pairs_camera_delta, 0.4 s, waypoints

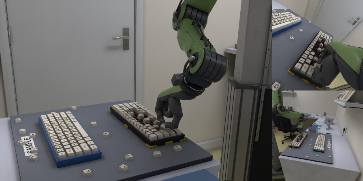R 81 99 807, -13 96 25, -46 -28 84, 5, tips 18 31 106, 18 58 108, 7 43 69, -10 41 61. Base. Camera 364, 1 -96 -28

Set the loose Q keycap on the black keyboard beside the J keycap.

position x=+1 y=+1 z=+0 rotation rx=+0.0 ry=+0.6 rz=-0.2 grip=-3 thumb thumb_x=+0 thumb_y=+0 thumb_z=-1 index index_x=+0 index_y=-3 index_z=-2 middle middle_x=+0 middle_y=+0 middle_z=+0 ring ring_x=+0 ring_y=+0 ring_z=+0 | base forward=+0 left=+0 turn_left=+0.0
